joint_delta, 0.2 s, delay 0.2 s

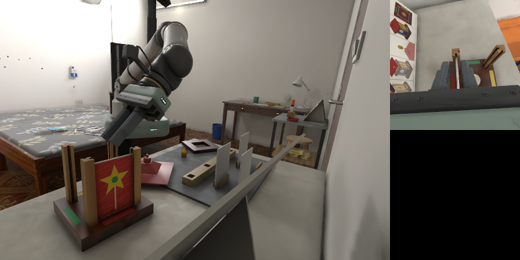R joints -26 52 -42 75 -15 44 -102, 729 -121 198, 28 -66 -69, -92 -40 1, 22. Torso joints 463. Base. Camera 1138 -149 320, -87 44 -25, 43 90 7

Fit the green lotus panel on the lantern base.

R406485477531506526529506 B500500500
